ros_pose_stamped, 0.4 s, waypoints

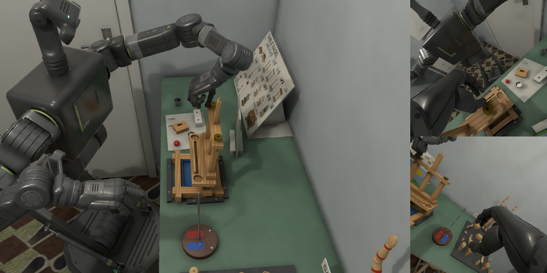R 372 -314 311, 38 18 -91, 82 38 42, 46, tips 15 16 124, 24 77 125, 6 77 125, -10 40 66, -21 39 59. L 423 129 295, 0 0 -100, 98 19 0, 11, tips 17 -32 125, 24 -59 126, 7 -58 125, -10 -41 66, -21 -39 60. Base. Camera 680 -717 1021, -20 68 -71, 96 28 0
right_pose: {position: {x: 0.3715, y: -0.3138, z: 0.3106}, orientation: {x: 0.524, y: 0.824, z: 0.182, w: 0.117}}
right_gripper: {position: 0.0461}
right_thumb: {thumb_x: 0.0146, thumb_y: 0.0162, thumb_z: 0.1244}
right_index: {index_x: 0.0238, index_y: 0.0772, index_z: 0.1253}
right_middle: {middle_x: 0.0065, middle_y: 0.0774, middle_z: 0.1253}
right_ring: {ring_x: -0.0096, ring_y: 0.0405, ring_z: 0.0661}
right_little: {little_x: -0.0214, little_y: 0.0393, little_z: 0.0594}
left_pose: {position: {x: 0.4228, y: 0.1291, z: 0.2954}, orientation: {x: 0.635, y: 0.773, z: 0.002, w: 0.001}}
left_gripper: {position: 0.0108}
left_thumb: {thumb_x: 0.0167, thumb_y: -0.0325, thumb_z: 0.1250}
left_index: {index_x: 0.0239, index_y: -0.0586, index_z: 0.1258}
left_middle: {middle_x: 0.0066, middle_y: -0.0581, middle_z: 0.1253}
left_ring: {ring_x: -0.0098, ring_y: -0.0406, ring_z: 0.0662}
left_little: {little_x: -0.0214, little_y: -0.0393, little_z: 0.0597}
base: {forward: 0.0000, left: 0.0000, turn_left: 0.000}

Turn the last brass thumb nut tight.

right_pose: {position: {x: 0.3720, y: -0.3139, z: 0.3103}, orientation: {x: 0.524, y: 0.824, z: 0.182, w: 0.118}}
right_gripper: {position: 0.0457}
right_index: {index_x: 0.0238, index_y: 0.0774, index_z: 0.1253}
right_middle: {middle_x: 0.0064, middle_y: 0.0774, middle_z: 0.1253}
right_ring: {ring_x: -0.0097, ring_y: 0.0402, ring_z: 0.0652}
right_little: {little_x: -0.0212, little_y: 0.0394, little_z: 0.0594}
left_pose: {position: {x: 0.4231, y: 0.1296, z: 0.2947}, orientation: {x: 0.628, y: 0.778, z: 0.001, w: 0.000}}
left_gripper: {position: 0.0117}
left_thumb: {thumb_x: 0.0154, thumb_y: -0.0321, thumb_z: 0.1248}
left_index: {index_x: 0.0239, index_y: -0.0588, index_z: 0.1258}
left_ring: {ring_x: -0.0099, ring_y: -0.0406, ring_z: 0.0663}
left_little: {little_x: -0.0212, little_y: -0.0387, little_z: 0.0591}
